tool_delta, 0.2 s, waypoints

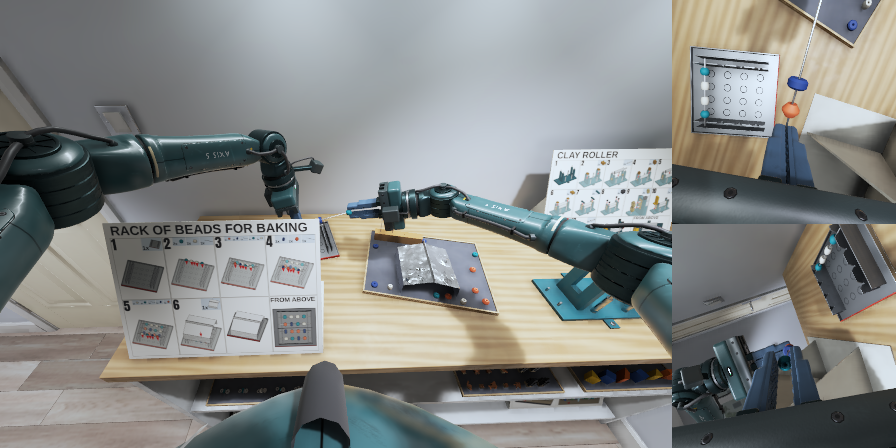R 44 373 483, -94 29 21, 27 96 -13, 15. L -94 401 465, 21 98 3, 11 0 -99, 1. Base. Camera 571, 0 65 76, 100 0 0

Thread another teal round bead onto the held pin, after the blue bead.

R495500516500500500497 L500500500500500500499 B500500500
